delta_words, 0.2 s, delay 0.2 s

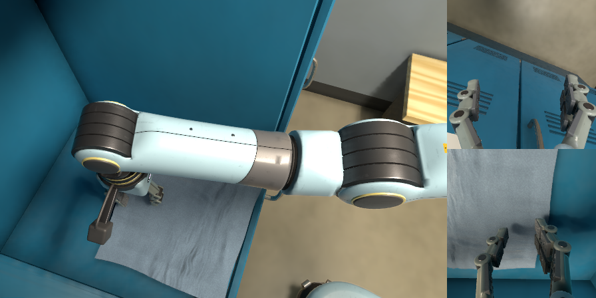R -125 588 207, -2 100 4, -98 -3 20, 40. L 53 758 -348, 0 100 0, 4 0 -100, 104. Camera 1636, 3 89 46, 100 -3 0

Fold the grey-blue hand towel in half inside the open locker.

R left 12 down 6 away 4 tipnear 3 cw 6 L right 0
